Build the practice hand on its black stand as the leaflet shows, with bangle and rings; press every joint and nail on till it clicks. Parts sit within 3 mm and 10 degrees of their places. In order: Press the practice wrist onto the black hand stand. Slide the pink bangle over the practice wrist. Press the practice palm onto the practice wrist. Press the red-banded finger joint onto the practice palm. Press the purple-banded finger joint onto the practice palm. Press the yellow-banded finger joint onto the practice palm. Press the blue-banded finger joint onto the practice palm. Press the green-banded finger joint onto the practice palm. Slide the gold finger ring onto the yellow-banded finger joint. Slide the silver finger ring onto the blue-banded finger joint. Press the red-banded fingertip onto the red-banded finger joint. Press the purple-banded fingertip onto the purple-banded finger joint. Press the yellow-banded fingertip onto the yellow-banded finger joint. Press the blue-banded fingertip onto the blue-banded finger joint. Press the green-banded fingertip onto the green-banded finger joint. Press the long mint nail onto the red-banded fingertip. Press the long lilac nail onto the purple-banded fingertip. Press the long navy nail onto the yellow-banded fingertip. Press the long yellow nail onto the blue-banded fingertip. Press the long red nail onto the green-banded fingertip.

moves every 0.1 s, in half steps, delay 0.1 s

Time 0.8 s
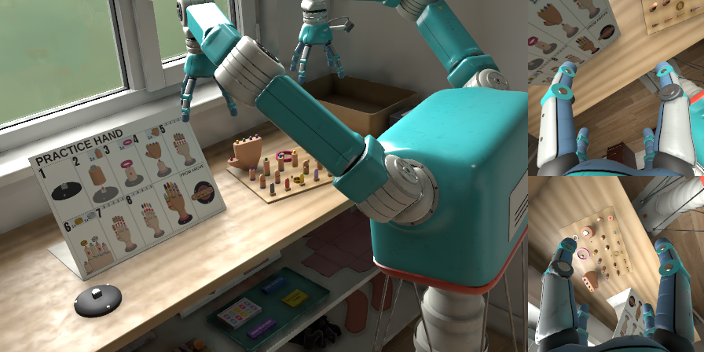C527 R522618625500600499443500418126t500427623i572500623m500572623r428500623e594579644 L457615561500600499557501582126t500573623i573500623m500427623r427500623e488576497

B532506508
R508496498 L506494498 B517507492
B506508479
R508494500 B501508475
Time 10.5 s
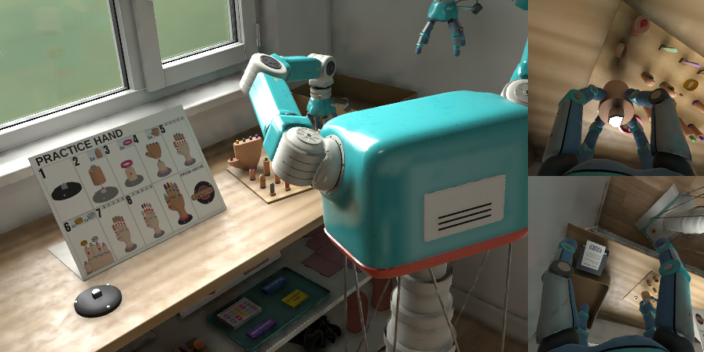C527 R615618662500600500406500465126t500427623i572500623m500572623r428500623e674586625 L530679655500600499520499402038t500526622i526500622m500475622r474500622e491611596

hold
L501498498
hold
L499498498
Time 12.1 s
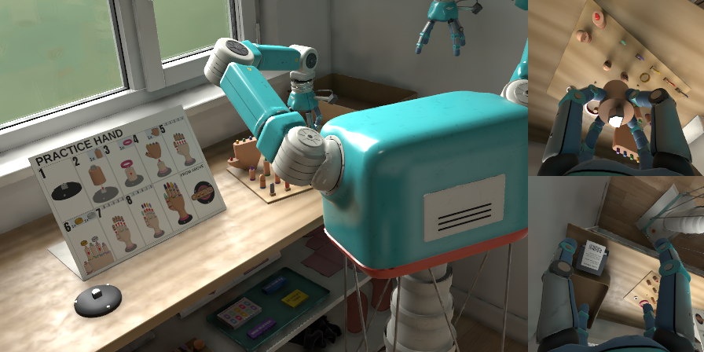C527 R615617662500600500406500465126t500427623i572500623m500572623r428500623e674586625 L515667637500600501537500407038t500526622i526500622m500475622r474500622e470596581

L431496420500478500500e435480427
L431498420500476500500e438486422
L431498418498476501500e441492419
L431498418498476501500e444496414
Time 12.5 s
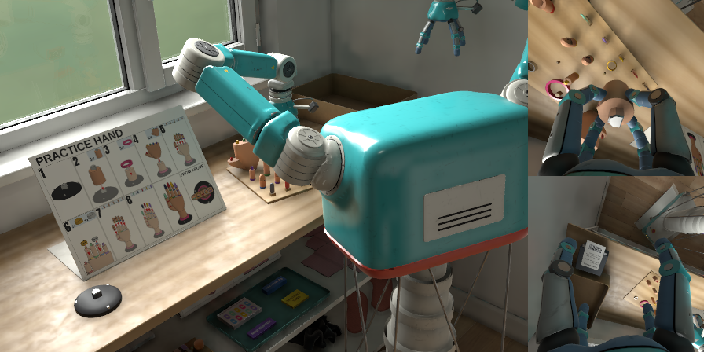C527 R615618662500600500406500465126t500427623i572500623m500572623r428500623e674586625 L499667619500600500553500415038t500526622i526500622m500475622r474500622e455592565

L431498418500476500500e449502409
L431498418500474500500e453508403
L431498420498474501500e459514401
L431498420498474501500e464522396
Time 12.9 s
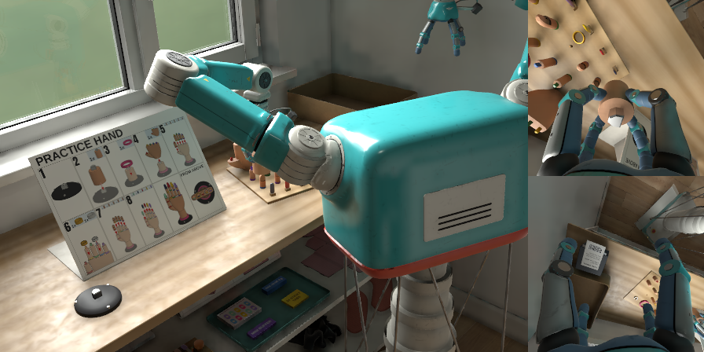C527 R615618662500600500406500465126t500427623i572500623m500572623r428500623e674586625 L484667601500600500568500427038t500526622i526500622m500475622r474500622e444592545

L431498420500476500500e474526393
L431498418500474500500
L431496418500474500500
L431498418498474501500
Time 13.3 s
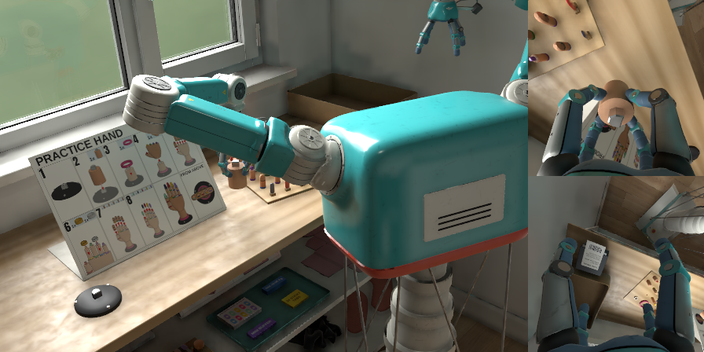C527 R615617662500600500406500465126t500427623i572500623m500572623r428500623e674586625 L469667584500600500581500441038t500526622i526500622m500475622r474500622e437598520

L431498420498474501500
L431498420500474500500
L431498418500474500500
L433498417498474501500e530552408
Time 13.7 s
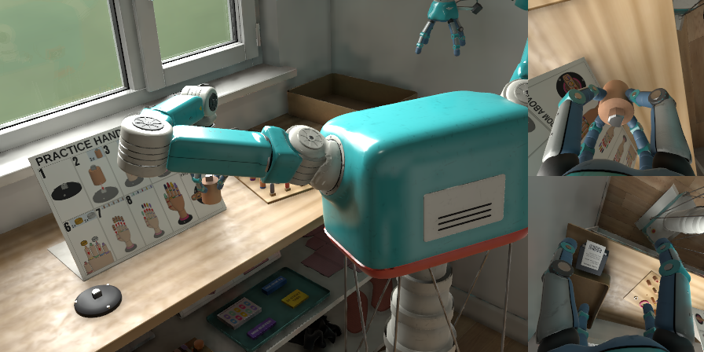C527 R615618662500600500406500465126t500427623i572500623m500572623r428500623e674586625 L453668566501600501591500459038t500526622i526500622m500475622r474500622e438609495

L431498420498474501500e533552420
L431498420500476500500
L431498420500476500500
L433500419498476501500e541510447
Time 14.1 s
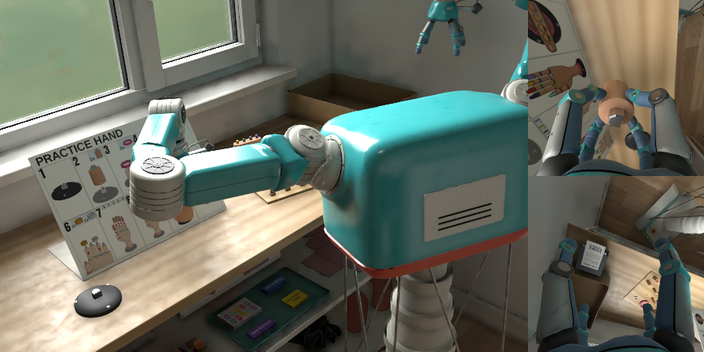C527 R615617662500600500406500465126t500427623i572500623m500572623r428500623e674586625 L438668549501600501597499477038t500526622i526500622m500475622r474500622e446620477

L431498420498476501500e541488455
L431498418498476501500e539482462
L431498420501478502500e535480469
L431498420501480502500e527486478
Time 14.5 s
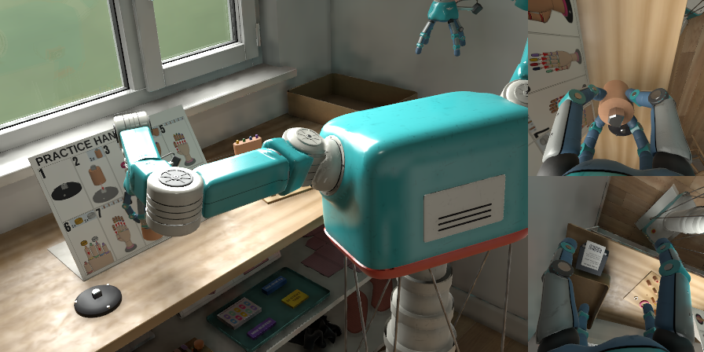C527 R615618662500600500406500465126t500427623i572500623m500572623r428500623e674587625 L423668531501600500600499495038t500526622i526500622m500475622r474500622e454620466

L431500420500480500500e518496484
L434504423500480500500e510502491
L437508426498482501500t500465477i456501465m500544463r544501465e507502494
L447514438499486502500e498504501
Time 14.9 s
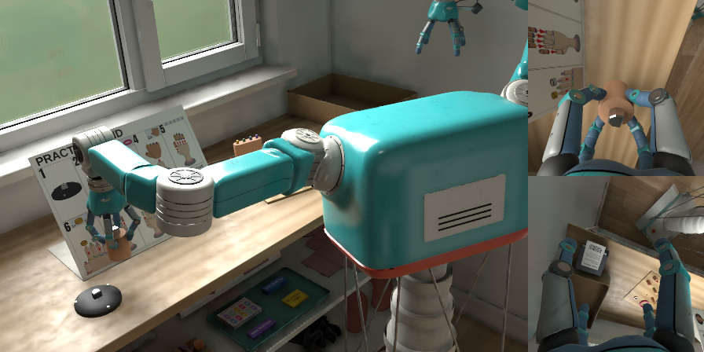C527 R615617662500600500406500465126t500427623i572500623m500572623r428500623e674586625 L408669514501600501599499511038t500526622i526500622m500475622r474500622e459619463

L457520450500488500500
L469526465500490500500
L483530478499494502500
L493526491499496502500e501490502
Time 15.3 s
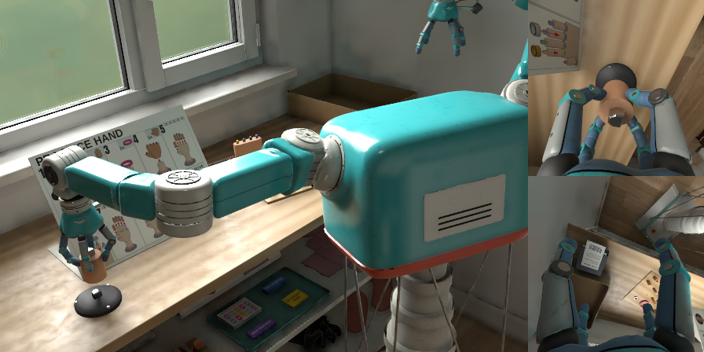C527 R615617662500600500406500465126t500427623i572500623m500572623r428500623e674586625 L398674502501600500598499520038t500526622i526500622m500475622r474500622e458619463

L499516498500498500500e499484504
L500506500
hold
hold
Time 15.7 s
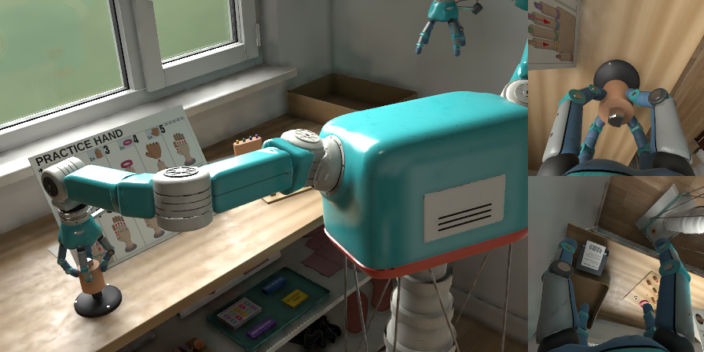C527 R615618662500600500406500465126t500427623i572500623m500572623r428500623e674586625 L397678501501600500598499522038t500526622i526500622m500475622r474500622e458617464

hold
L503504503498502501500
L505508503496502501500e497488505
L504508501e499482504
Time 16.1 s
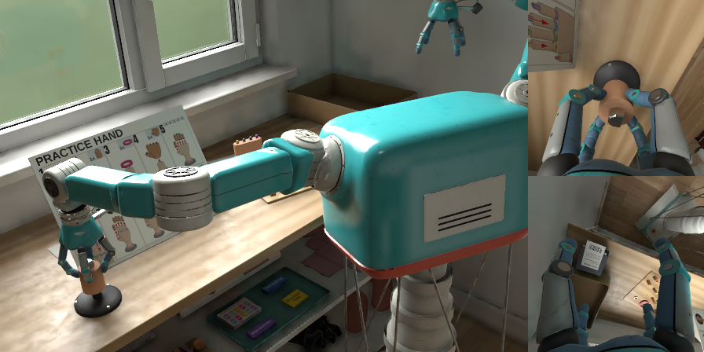C527 R615617662500600500406500465126t500427623i572500623m500572623r428500623e674586625 L397679502500600499598500521038t500526622i526500622m500475622r474500622e458617464

L502506499e497486505
L502506499
L500504500
L500504500
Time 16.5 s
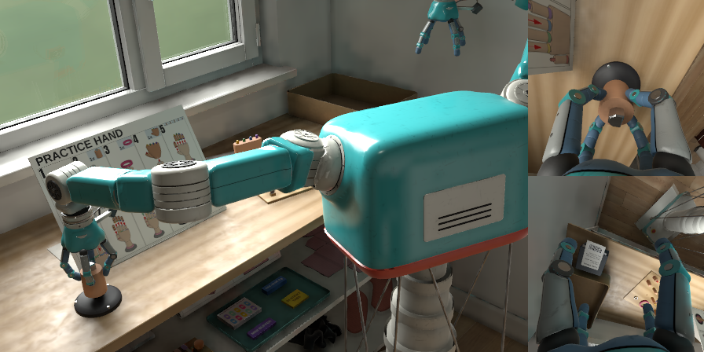C527 R615617662500600500406500465126t500427623i572500623m500572623r428500623e674586625 L398681502500600498598500521038t500526622i526500622m500475622r474500622e458614464

L499504498
L500502500
L500500500
hold
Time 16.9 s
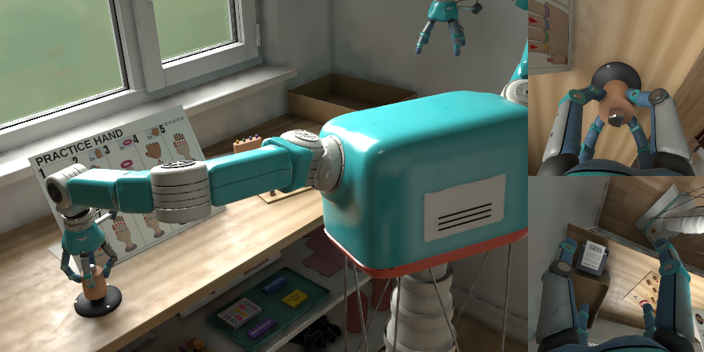C527 R615617662500600500406500465126t500427623i572500623m500572623r428500623e674586625 L397682502500600498598500521038t500526622i526500622m500475622r474500622e458615465

hold
L500502500
L500508500
L500512500
L500510500
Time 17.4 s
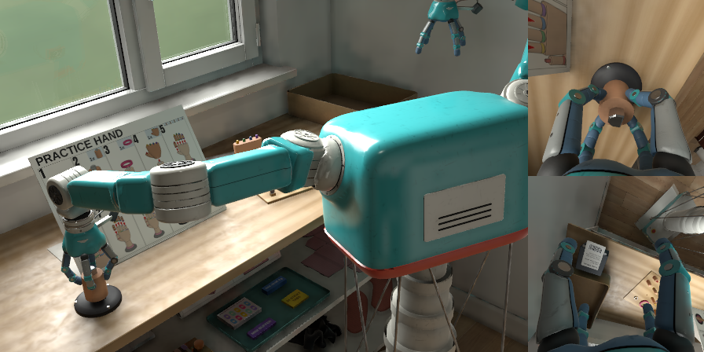C527 R615617662500600500406500465126t500427623i572500623m500572623r428500623e674586625 L397684502500600498598500521038t500526622i526500622m500475622r474500622e457615465

L500512500e496488507
L500518500e493486510
L500522500
L500526500i456500465m500544465
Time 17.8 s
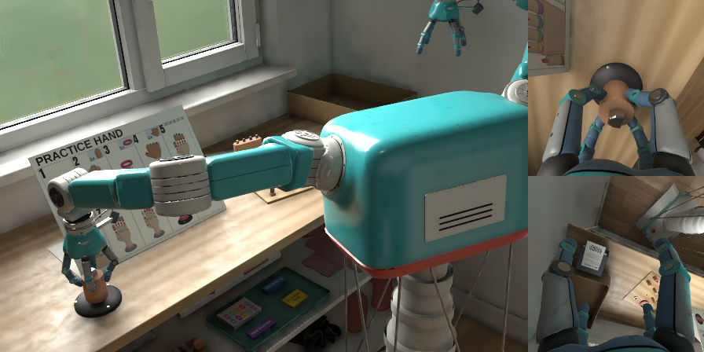C527 R616618662500600500406500465126t500427623i572500623m500572623r428500623e674586625 L397685502500600498598501521038t500526622i525500621m500475622r474500622e457613466

hold
hold
L500516500
L500506500
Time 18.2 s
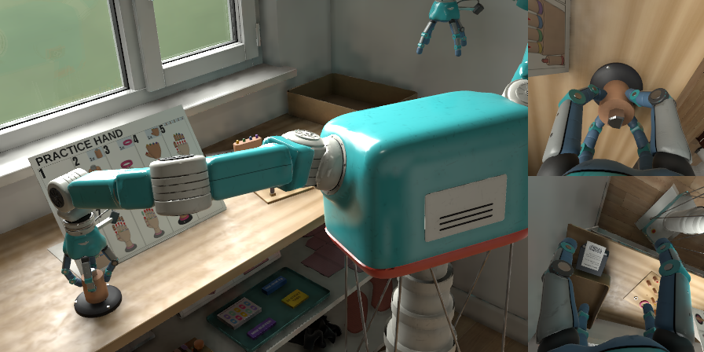C527 R616618662500600500406500465126t500427623i572500623m500572623r428500623e674586625 L397685501500600499598501521038t500526622i525500621m500475622r474500622e457613466

L500498500
L500492500
L501490502
hold
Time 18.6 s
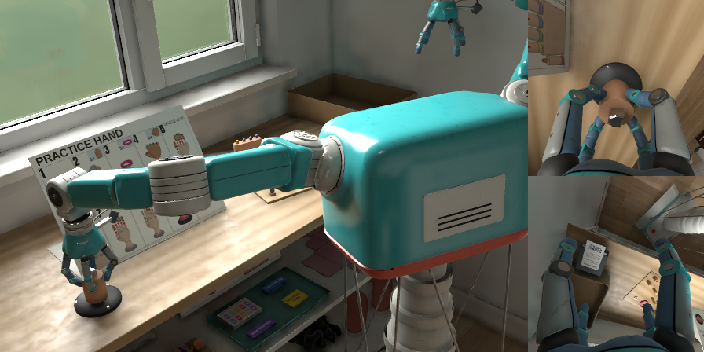C527 R615617662500600500406500465126t500427623i572500623m500572623r428500623e674586625 L397684501501600498598500521038t500526622i525500622m500475622r474500622e457612466

hold
hold
L501494502500500500500t500480490i473500486m500527486r527500486
L501498502t500501500i499500500m500501500r501500500
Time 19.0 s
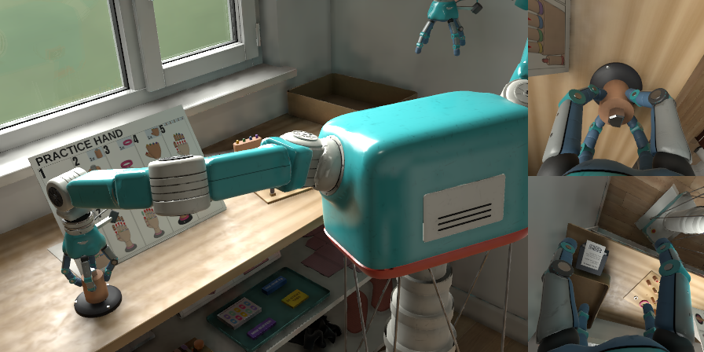C527 R615617662500600500406500465126t500427623i572500623m500572623r428500623e674586625 L397684501501600498598500521038t500526622i525500622m500475622r474500622e457612466

Lt500501500i501500500m500499500r499500500
Lt500502500i502500500m500498500r498500500
Lt500503500i503500500m500497500r498500500
Lt500508500i508500500m500492500r493500500
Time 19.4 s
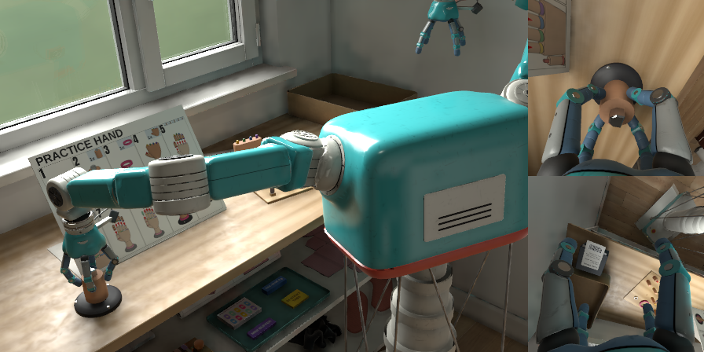C527 R615617662500600500406500465126t500427623i572500623m500572623r428500623e674586625 L397684502500600498598500521044t500529623i528500622m500472623r471500623e457612466

Lt500516500i515500501m500483500r484500500
L501496498t500513500i514500501m500486500r484500500
L501484498r490500500
L501470498i505500500m500496500r497500500
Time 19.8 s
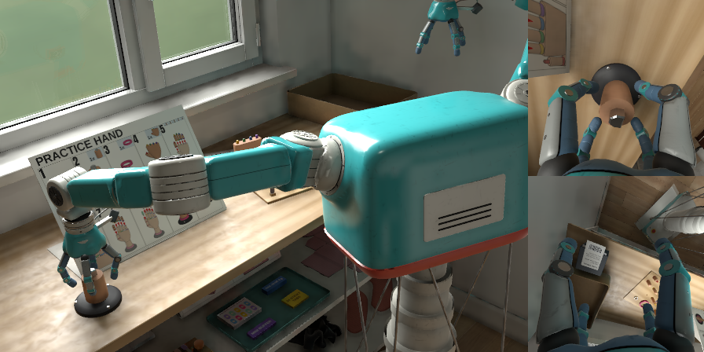C527 R615617662500600500406500465126t500427623i572500623m500572623r428500623e674586625 L398684502501600498598500521071t500543623i541500623m500458623r457500623e457612466

L501458498
L505450503e507498494
L524450518500498500500e512498490
L545454535500494500500e518494489
